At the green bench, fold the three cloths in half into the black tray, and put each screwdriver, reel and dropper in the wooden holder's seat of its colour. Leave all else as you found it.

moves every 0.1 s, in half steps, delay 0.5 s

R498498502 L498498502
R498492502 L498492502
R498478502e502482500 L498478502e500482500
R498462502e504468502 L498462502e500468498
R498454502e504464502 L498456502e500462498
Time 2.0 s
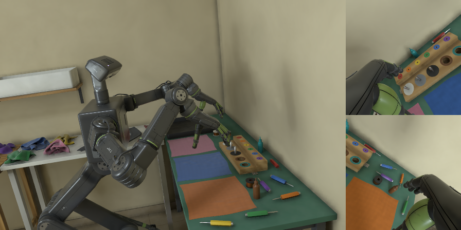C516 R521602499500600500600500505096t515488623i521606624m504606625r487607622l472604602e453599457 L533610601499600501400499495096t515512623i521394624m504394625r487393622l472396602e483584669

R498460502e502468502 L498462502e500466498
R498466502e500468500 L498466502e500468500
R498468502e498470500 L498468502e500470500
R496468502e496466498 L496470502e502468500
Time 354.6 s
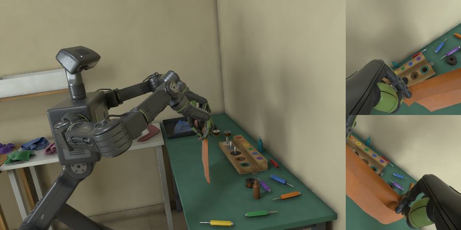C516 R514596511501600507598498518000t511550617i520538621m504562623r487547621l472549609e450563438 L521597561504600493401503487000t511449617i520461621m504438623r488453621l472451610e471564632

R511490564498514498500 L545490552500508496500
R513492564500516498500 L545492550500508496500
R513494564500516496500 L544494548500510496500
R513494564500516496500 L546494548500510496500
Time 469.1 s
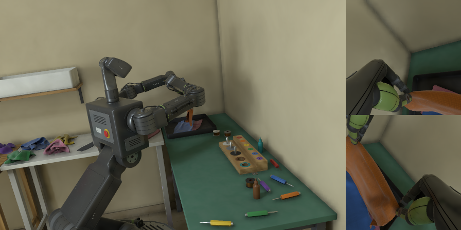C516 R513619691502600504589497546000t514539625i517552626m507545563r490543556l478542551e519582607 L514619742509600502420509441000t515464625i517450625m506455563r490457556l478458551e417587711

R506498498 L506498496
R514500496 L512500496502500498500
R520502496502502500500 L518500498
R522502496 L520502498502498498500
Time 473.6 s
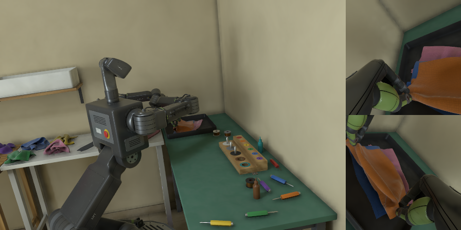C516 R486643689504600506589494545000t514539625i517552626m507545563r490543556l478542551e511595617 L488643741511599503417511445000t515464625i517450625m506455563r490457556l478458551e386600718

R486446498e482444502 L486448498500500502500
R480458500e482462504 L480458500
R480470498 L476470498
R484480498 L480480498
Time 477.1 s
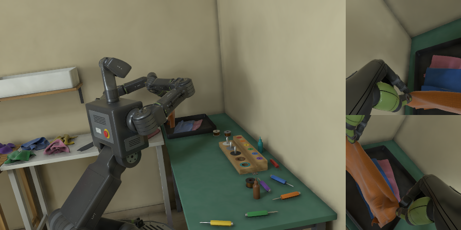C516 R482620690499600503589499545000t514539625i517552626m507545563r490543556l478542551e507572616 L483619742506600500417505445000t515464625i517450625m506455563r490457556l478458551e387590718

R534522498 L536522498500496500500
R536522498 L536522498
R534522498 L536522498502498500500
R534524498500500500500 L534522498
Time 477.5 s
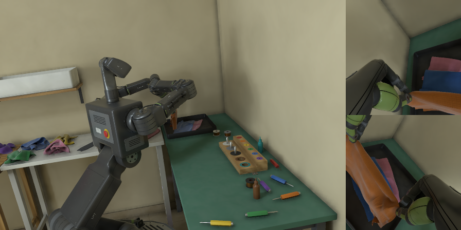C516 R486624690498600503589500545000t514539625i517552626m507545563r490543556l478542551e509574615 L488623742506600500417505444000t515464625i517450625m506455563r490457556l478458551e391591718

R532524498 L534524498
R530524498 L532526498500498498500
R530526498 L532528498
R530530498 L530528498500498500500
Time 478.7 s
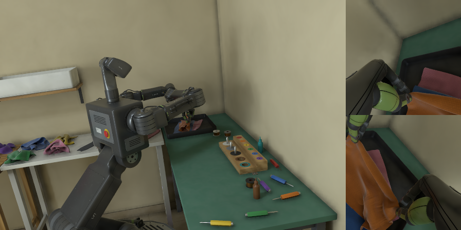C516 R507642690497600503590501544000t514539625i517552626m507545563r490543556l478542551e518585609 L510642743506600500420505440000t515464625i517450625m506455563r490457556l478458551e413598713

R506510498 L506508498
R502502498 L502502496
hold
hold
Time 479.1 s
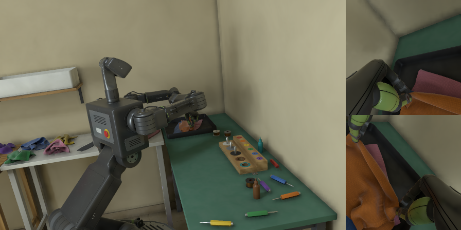C516 R512650690497600503590501544000t514539625i517552626m507545563r490543556l478542551e519589608 L516650743506600500421505439000t515464625i517450625m506455563r490457556l478458551e419601710

hold
R500498498500498500500 L500498498
R502500498 L502498498
R506502498 L504500498500498500500
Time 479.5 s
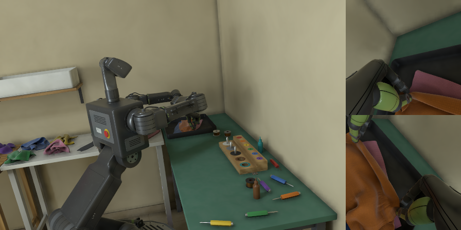C516 R514653690497600503590501544000t514539625i517552626m507545563r490543556l478542551e520591607 L518653743506600500421505439000t515464625i517450625m506455563r490457556l478458551e421603708

R508504498 L506502498
R510504498 L508502498
R512504496498500500500 L510502498
R512504496 L510502498500498498500
R510504498500498502500 L508502498
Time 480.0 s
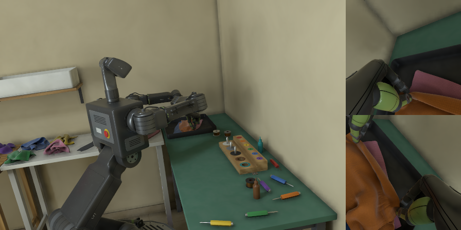C516 R514654691497600503589501545000t514539625i517552626m507545563r490543556l478542551e520591607 L518653743506600500421505439000t515464625i517450625m506455563r490457556l478458551e422603708

R506502498 L506500498
hold
R502498498 L500498498
hold
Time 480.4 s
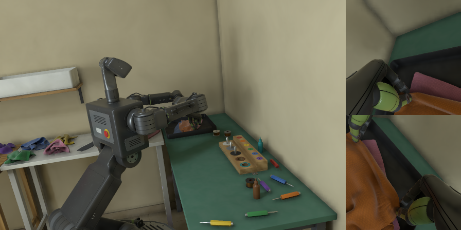C516 R516655690497600502589502545000t514539625i517552626m507545563r490543556l478542551e520591607 L520654743506600500421505438000t515464625i517450625m506455563r490457556l478458551e424603707

L498498496
hold
hold
hold
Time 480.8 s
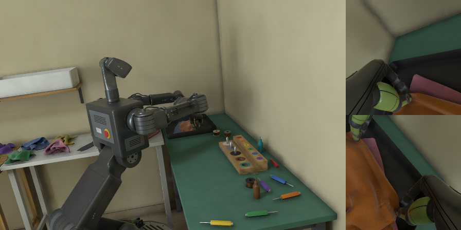C516 R518656690496600502589502546000t514539625i517552626m507545563r490543556l478542551e521592606 L521655743507600500422506438000t515464625i517450625m506455563r490457556l478458551e426604706

hold
hold
L498498498
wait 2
L498496498
hold
Rt502520492i503482492m500500501r500500501l500499501 Lt502480492i503518492m500500501r500500501
Rt502504497i501498498m500499505r500499502l501498503 Lt500495497i500501498m500501505r500501502l500500502
Rt500487499i498516500m500499509r500499505l501498506 Lt500511499i498480501m500499507r500501505l501503505
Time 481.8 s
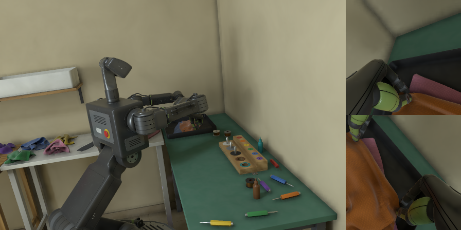C516 R518656690496600502589502546000t514539625i517552626m507545563r490543556l478542551e521592606 L521655743507600500422506438000t515464625i517450625m506455563r490457556l478458551e426604706

Rt500481500i497522500m500501507r500498505l501498507 Lt500517500i498475501m500501509r500502505l501503507
Rt500481501i498521500m500500506 Lt500517500i499479500m500502505r500501504
Rt500490500i499510500r500500502 Lt500509500m500501504l500500504
Rr500500502l500500502 Lt500503500i500498499r500500502l500500502
Rr500500502l500500501 Lr500500502
Rr500500502 Lr500500502
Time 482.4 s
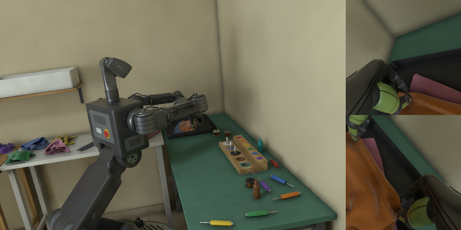C516 R518656690496600502589502546004t515533624i516560625m507544570r490542560l479540555e521592606 L521655743507600500422506438005t515468624i516440626m506455569r490458560l479460555e426604706

Rr500500502 Lr500500502
R500496498 L500496498
R500492498r500499501 L500492498r500501501
R500486498 L500486498
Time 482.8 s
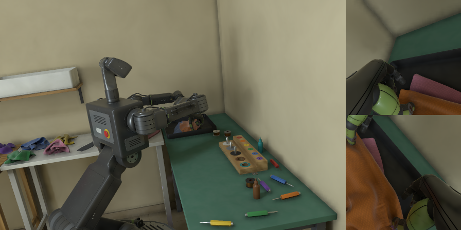C516 R518656690496600502589502546025t515519624i515575626m507544574r490541564l478539560e521592606 L521655743507600500422506438025t515481624i515425625m506457574r490459564l478461560e426604706

R500484496 L500482496
R498476496 L498474496
R494462496 L494462498
R490450494500502498500 L490450498
R484446490 L484446494500502502500
R474446486500504500500 L476444494500504502500
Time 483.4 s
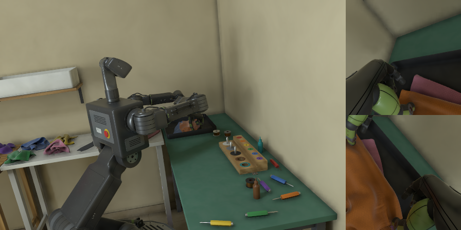C516 R518654691496600502589502546026t515519624i515575626m507544574r490540566l479539560e521591606 L521653743507600500422506438025t515481624i515425625m506457574r490460566l479461560e426603706

R470446482500504500500 L468446492500506502500
R466448480502504498500 L464448492500508502500
R462450480502506498500 L462452490500508502500
R464454480500506498500 L462454490498508502500
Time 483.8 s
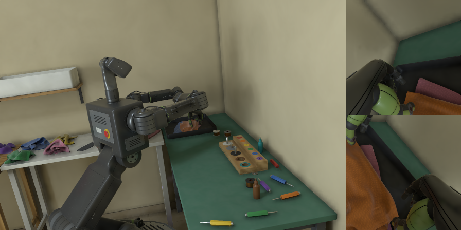C516 R517647690497600502589502545026t515519624i515575626m507544574r490540566l479539560e521587605 L520646743507600500422506438025t515481624i515425625m506457574r490460566l479461560e424600707

R468458482500504500500 L466460492498506502500
R474466484500504500500 L476466494500504500500
R484478488 L484478494500504500500
R492488492500502500500 L492488496
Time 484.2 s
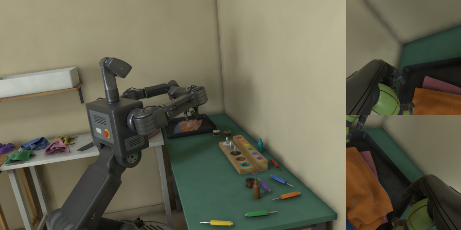C516 R511636687498600503590501543026t515519624i515575626m507544574r490540566l479539560e520580605 L514635742506600500419505441025t515481624i515425625m506457574r490460566l479461560e417594711

hold
hold
hold
hold
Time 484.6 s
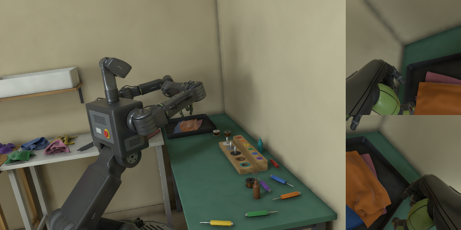C516 R504627683499600503592500539026t515519624i515575626m507544574r490540566l479539560e519575605 L507627741505600500417504445025t515481624i515425625m506457574r490460566l479461560e410591714

R510500496500498500500t500492500i500508500
R522502492500496500500
R542508486498492500500t500493500
R560514481498490500500
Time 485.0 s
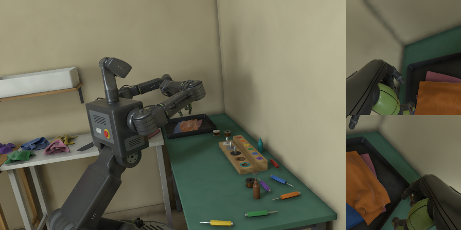C516 R503626683499600503592500539026t515519624i515575626m507544574r490540566l479539560e519574605 L506625740505600499416504446025t515481624i515425625m506457574r490460566l479461560e409591714

R576518479498488500500e536526454
R584520477498486500500e535528450
R586524475498484500500e531522448
R584528475498484498500
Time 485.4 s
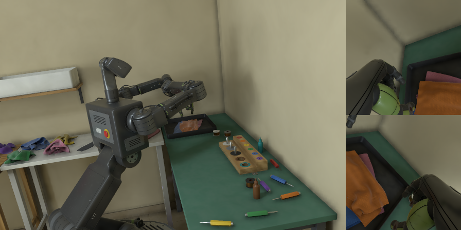C516 R507626682499600503591500541036t515512624i515582626m507544574r490540566l479539560e520574604 L506625740505600499416504446025t515481624i515425625m506457574r490460566l479461560e409591714

R578534477498484498500
R574542479498484500500
R564546483500484500500
R550542487500486500500
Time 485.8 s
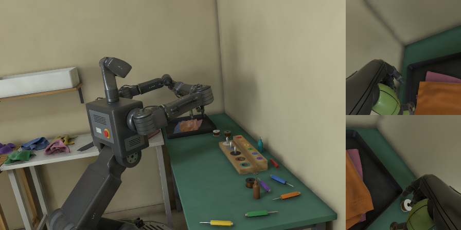C516 R524631678499600501587500550038t515510624i515583626m507544574r490540566l479539560e527579594 L506625740505600499416504446025t515481624i515425625m506457574r490460566l479461560e409590714

R534530490500490498500
R520518494502494498500
R508506496
R500500498500500500500
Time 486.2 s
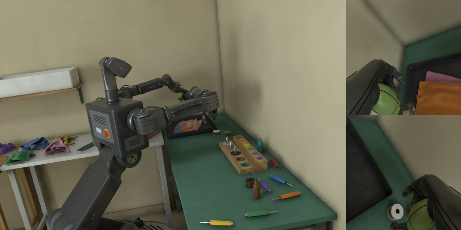C516 R541640673499600499580501560038t515510624i515583626m507544574r490540566l479539560e532584584 L506625740505600499416504446025t515481624i515425625m506457574r490460566l479461560e409590714

hold
L498498498
R498498498
R498504498
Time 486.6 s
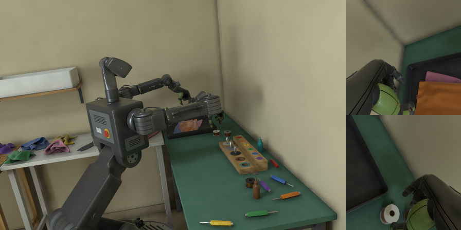C516 R548646672500600500576500565038t515510624i515583626m507544574r490540566l479539560e534588580 L506625740505600499416503446025t515481624i515425625m506457574r490460566l479461560e409590714

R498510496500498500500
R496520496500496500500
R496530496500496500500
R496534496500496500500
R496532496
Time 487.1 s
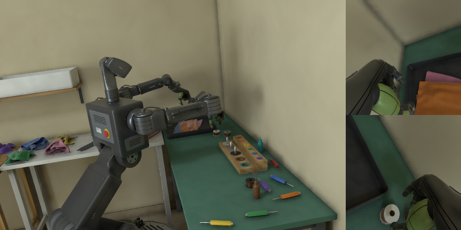C516 R548646672500600500576500565038t515510624i515583626m507544574r490540566l479539560e534588580 L506625740505600499416504446025t515481624i515425625m506457574r490460566l479461560e409590714

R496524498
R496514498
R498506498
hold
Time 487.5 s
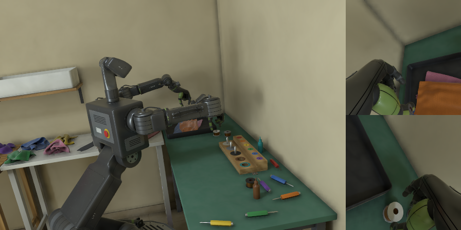C516 R547651671500600500574500567038t515510624i515583626m507544574r490540566l479539560e534591579 L506625740505600499416504446025t515481624i515425625m506457574r490460566l479461560e409590714

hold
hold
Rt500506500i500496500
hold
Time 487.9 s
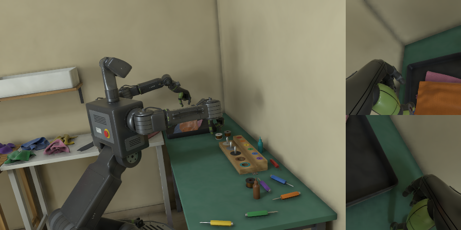C516 R546657671500600500574500568038t515510624i515583626m507544574r490540566l479539560e534594579 L506625740505600499416503446025t515481624i515425625m506457574r490460566l479461560e409590714

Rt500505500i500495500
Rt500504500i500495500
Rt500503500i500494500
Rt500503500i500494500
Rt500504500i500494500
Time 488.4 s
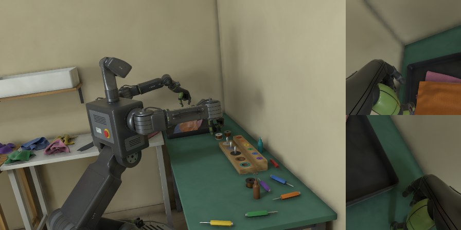C516 R547657671500600500574500568034t515513624i515581626m507544574r490540566l479539560e534594579 L506625740505600499416503446025t515481624i515425625m506457574r490460566l479461560e409590714

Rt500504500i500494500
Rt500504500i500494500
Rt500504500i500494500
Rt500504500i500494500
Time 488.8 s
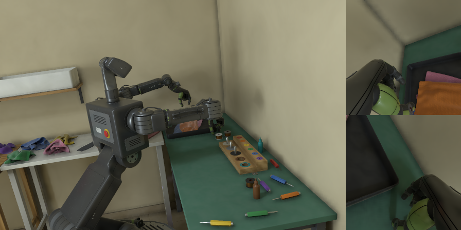C516 R547657671500600500574500568026t515518624i515574626m507544574r490540566l479539560e534594579 L506625740505600499416503446025t515481624i515425625m506457574r490460566l479461560e409590714

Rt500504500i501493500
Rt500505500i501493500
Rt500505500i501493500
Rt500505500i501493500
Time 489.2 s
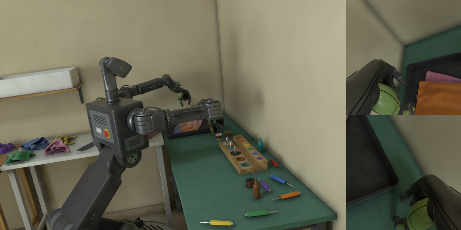C516 R547657671500600500574500568017t515523624i515566626m507544574r490540566l479539560e534594579 L506625740505600499416503446025t515481624i515425625m506457574r490460566l479461560e409590714

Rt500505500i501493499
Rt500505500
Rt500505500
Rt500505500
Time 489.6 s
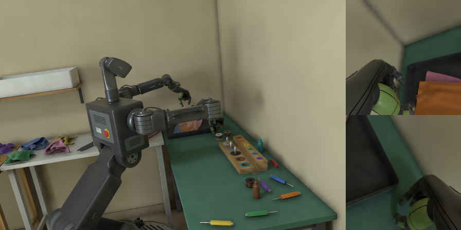C516 R547657671500600500574500568008t515528624i516558626m507544574r490540566l479539560e534594579 L506625740505600499416503446025t515481624i515425625m506457574r490460566l479461560e409590714

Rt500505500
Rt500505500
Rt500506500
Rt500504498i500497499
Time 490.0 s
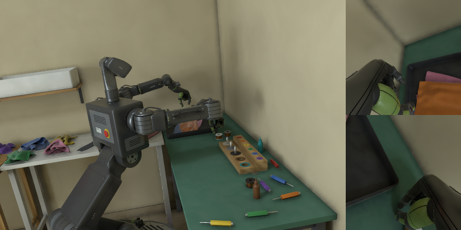C516 R547657671500600500574500568000t515534624i517551625m507544574r490540566l479539560e534594579 L506625740505600499416503446025t515481624i515425625m506457574r490460566l479461560e409590714

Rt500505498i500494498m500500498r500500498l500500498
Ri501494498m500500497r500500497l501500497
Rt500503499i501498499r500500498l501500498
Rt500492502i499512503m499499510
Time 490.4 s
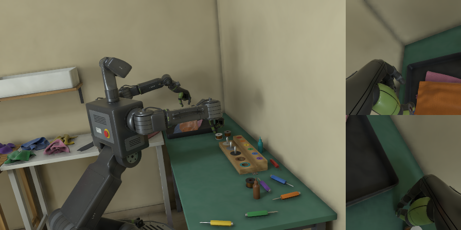C516 R547657671500600500574500568000t515539625i517552625m507544574r490540566l479539560e534594579 L506625740505600499416503446025t515481624i515425625m506457574r490460566l479461560e409590714

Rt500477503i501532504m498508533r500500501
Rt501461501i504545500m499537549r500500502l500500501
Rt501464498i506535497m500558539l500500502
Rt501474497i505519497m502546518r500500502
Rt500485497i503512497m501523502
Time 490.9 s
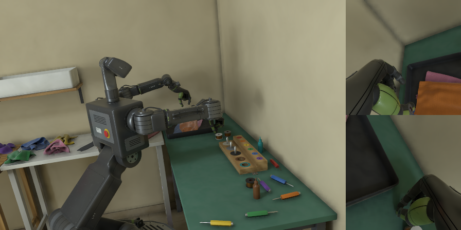C516 R547657671500600500574500568000t515539624i517551625m507544571r490540563l479539557e534594579 L506625740505600499416503446025t515481624i515425625m506457574r490460566l479461560e409590714

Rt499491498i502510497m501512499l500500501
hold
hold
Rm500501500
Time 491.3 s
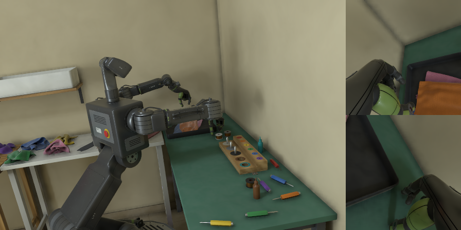C516 R547657671500600500574500568066t516504626i520592628m505578623r490540565l479539558e534594579 L506625740505600499416503446025t515481624i515425625m506457574r490460566l479461560e409590714

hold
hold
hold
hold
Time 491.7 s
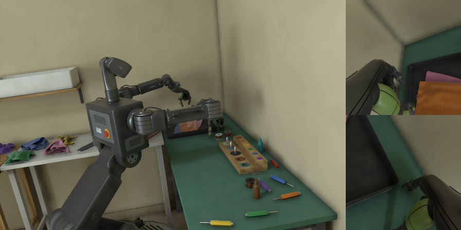C516 R547657671500600500574500568096t515488623i523603625m506605625r490540566l479539560e534594579 L506625740505600499416503446025t515481624i515425625m506457574r490460566l479461560e409590714

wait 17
R498492498500498500500t500506501i500497500m500496500
R498486496500496500500t500517501i500489500m500487500
R500476492500494500500t500516501
R500470486500490500500t500513500i500493499m500488500
R500466478502484500500i500491499m500488500
R502470470500480502500t500505500i500495500m500495500
R502478462500478502500i500495500m500495500
R502486458500476500500t500505500i500499500m500499500
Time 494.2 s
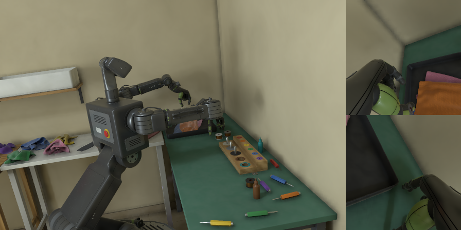C516 R547656671500600500573500569089t515495624i523598627m506601625r490540566l479539560e534593579 L506625740505600499416503446025t515481624i515425625m506457574r490460566l479461560e409590714

R504496460500474500500t501512499i500495500m500495499r500501498l500501498
R504502464500478500500t500504500i500498500m500498500r500500499l500500499
R500504472500484500500t500496500r500500501l500500501
R500502484498490500500m500501501r500500501
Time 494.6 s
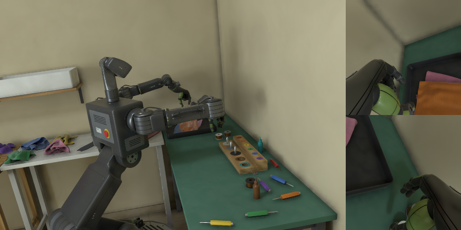C516 R547649667500600500564500577063t515509624i523586625m506586625r490540566l479539560e536590572 L506625740505600499416504446025t515481624i515425625m506457574r490460566l479461560e409590714

R500500492
hold
hold
R498498500
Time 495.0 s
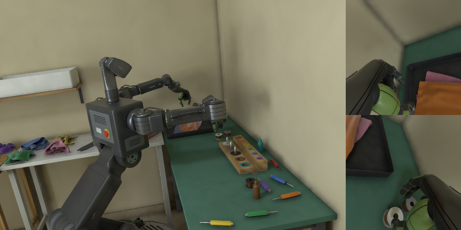C516 R548648657501600501548499588051t515516624i523583625m506583625r490540565l478539559e537590559 L506625740505600499416503446025t515481624i515425625m506457574r490460566l479461560e409590714

hold
hold
R498502498
R498508498
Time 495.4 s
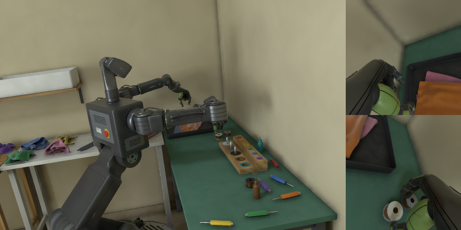C516 R548649656500600500546500589058t515511624i523583625m506583626r490540566l478539560e537590559 L506625740505600499416503446025t515481624i515425625m506457574r490460566l479461560e409590714

R498516498
R498522500
R498526500
R500524500
R500516498
R498510498
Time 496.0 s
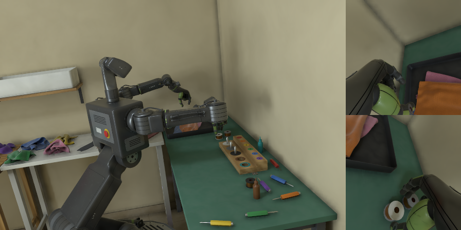C516 R548651656500600500546500589058t515511624i523583625m506583626r490540566l478539560e537591559 L506625740505600499416503446025t515481624i515425625m506457574r490460566l479461560e409590714

hold
hold
hold
hold
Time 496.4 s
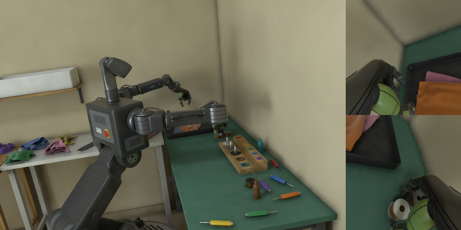C516 R548656656500600500546500589058t515511624i523583625m506583626r490540566l478539560e537593559 L506625740505600499416503446025t515481624i515425625m506457574r490460566l479461560e409590714

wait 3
Rt500506500i501495500m500495500
hold
Rt500505500i500495500m500495500
Rt500504500i500495500m500494500
Rt500504500i500495500m500494500
Ri500495500m500494500
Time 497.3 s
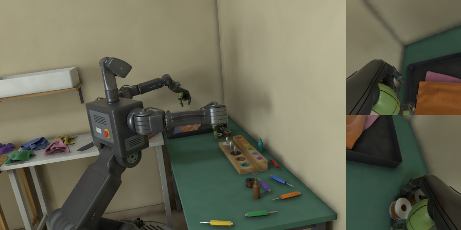C516 R548657656500600500546500589057t515511624i523583625m506583626r490540566l478539560e537594559 L506625740505600499416503446025t515481624i515425625m506457574r490460566l479461560e409590714

Rt500503500i500495500m500494500
Rt500503500i500495500m500499499
R498498500t500499500i500495500m500500499
Ri500495500
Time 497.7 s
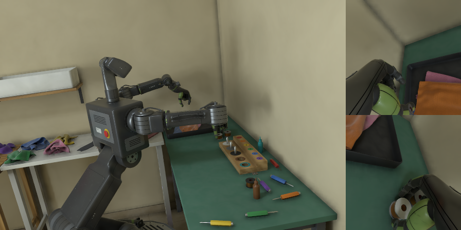C516 R548657656500600500546500589043t515518624i524576625m506575626r490540566l478539560e537594559 L506625740505600499416503446025t515481624i515425625m506457574r490460566l479461560e409590714

Rt500504500i499499500m500497500l501500499
Rt501510499i499498499m500495499r500500498l501500498
Rr500500497l501500497
Ri500496499m500496499r500500497
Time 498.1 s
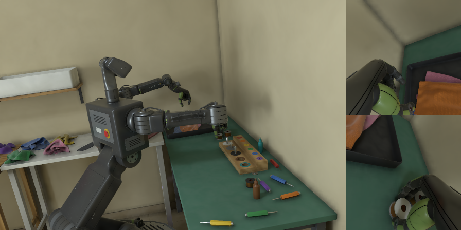C516 R548657656500600500546500589037t515519624i524570626m506572625r490540566l478539560e537594559 L506625740505600499416503446025t515481624i515425625m506457574r490460566l479461560e409590714

Rt500508499m500495499r500500497l500500497
Rr500500497
Rr500500497l500500498
Rr500500497l500501498
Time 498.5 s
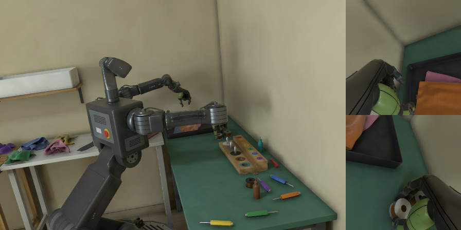C516 R548657656500600500546500589035t515520624i523569625m506571625r490540565l479539559e537594560 L506625740505600499416503446025t515481624i515425625m506457574r490460566l479461560e409590714

hold
R500494498
R500486498r499501499l500501498
R500472494
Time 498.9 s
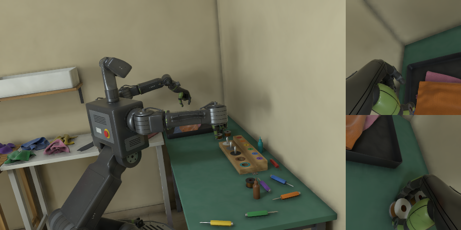C516 R548657656500600500546500589035t516520625i524568625m507570625r490540561l479539555e537594560 L506625740505600499416503446025t515481624i515425625m506457574r490460566l479461560e409590714

R498456488
R502446478r500502499
R504442466500500502500
R508446454500502502500t500510498
